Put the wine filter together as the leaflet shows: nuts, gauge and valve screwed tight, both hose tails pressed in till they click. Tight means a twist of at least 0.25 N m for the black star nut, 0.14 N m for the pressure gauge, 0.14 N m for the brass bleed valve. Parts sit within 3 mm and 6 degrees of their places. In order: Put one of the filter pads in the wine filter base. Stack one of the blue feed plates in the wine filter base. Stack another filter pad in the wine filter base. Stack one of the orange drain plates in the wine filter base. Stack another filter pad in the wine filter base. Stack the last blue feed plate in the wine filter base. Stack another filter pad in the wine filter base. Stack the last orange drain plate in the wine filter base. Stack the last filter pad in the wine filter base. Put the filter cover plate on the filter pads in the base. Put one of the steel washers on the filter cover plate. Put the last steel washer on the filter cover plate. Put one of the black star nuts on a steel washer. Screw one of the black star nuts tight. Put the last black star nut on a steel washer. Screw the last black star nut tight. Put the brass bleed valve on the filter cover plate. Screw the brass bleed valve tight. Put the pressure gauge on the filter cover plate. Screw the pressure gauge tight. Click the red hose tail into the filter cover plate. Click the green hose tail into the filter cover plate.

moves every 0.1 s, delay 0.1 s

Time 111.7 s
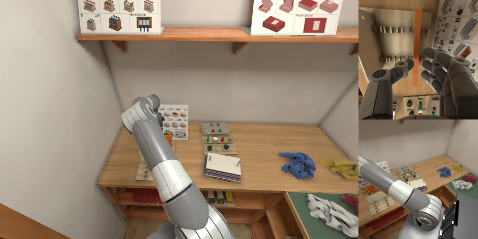C541 R459702445500600509502491600018t500478676i530519678m500519678r470519678e466589351 E465541

R501509500
R501516500e496510501
R500516499
R499511499
R501509500
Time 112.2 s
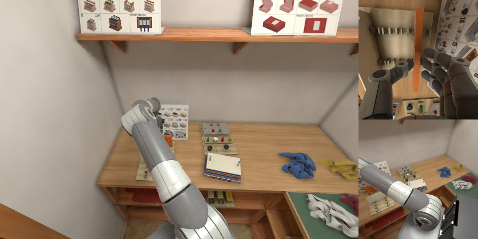C541 R459708445500600508502492600018t500478676i530519678m500519678r470519678e465592351 E465541

R501510500
R500511500
R500509500
R500505500
hold
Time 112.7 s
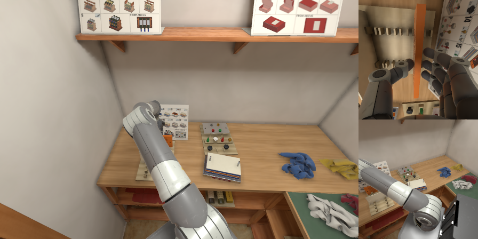C541 R459713445500600508502492600018t500478676i530519678m500519678r470519678e465596353 E465541

hold
R500500499t500504500i500496500m500495500r500496500
Rt500505500i500495500r500495500
Rt500505500i500495500m500494500r500495500
Rt500501500i500495500m500494500r500495500
Rt500504498i500498499m500497499r500498499
